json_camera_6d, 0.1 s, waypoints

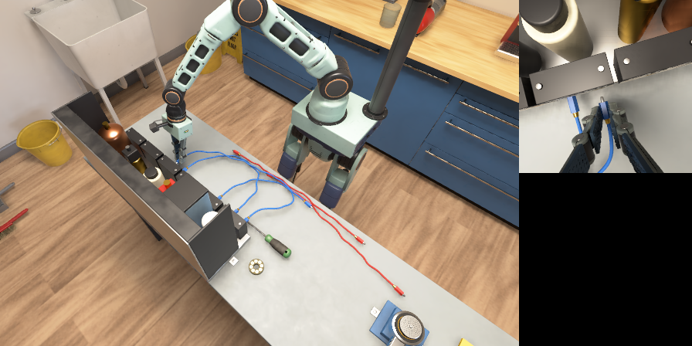R -304 -63 1152, -13 69 71, -74 -54 40, 13. Base. Camera 976, -2 -57 -82
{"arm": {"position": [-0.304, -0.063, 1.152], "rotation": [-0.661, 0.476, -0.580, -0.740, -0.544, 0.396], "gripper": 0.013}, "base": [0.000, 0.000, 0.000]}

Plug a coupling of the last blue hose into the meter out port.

{"arm": {"position": [-0.309, -0.058, 1.150], "rotation": [-0.643, 0.461, -0.612, -0.752, -0.534, 0.387], "gripper": 0.000}, "base": [0.000, -0.001, 0.000]}
